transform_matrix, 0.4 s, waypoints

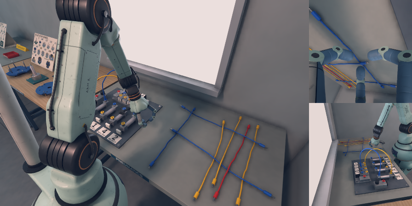R 354 14 103, 3 -37 -93, 90 41 -13, 30, tips 0 -23 133, 20 11 132, -20 12 132. Base. Camera -120 -369 693, 65 46 -60, 57 -82 -1
matrix: -0.430 0.902 0.033 0.354 0.832 0.410 -0.373 0.014 -0.350 -0.134 -0.927 0.103; gripper: 0.030; thumb: 0.000 -0.023 0.133; index: 0.020 0.011 0.132; middle: -0.020 0.012 0.132
base: 0.000 0.000 0.000

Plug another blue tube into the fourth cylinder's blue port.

matrix: -0.219 0.923 -0.316 0.318 0.972 0.178 -0.152 -0.026 -0.084 -0.341 -0.936 0.093; gripper: 0.031; thumb: 0.000 -0.023 0.132; index: 0.020 0.012 0.132; middle: -0.021 0.012 0.132
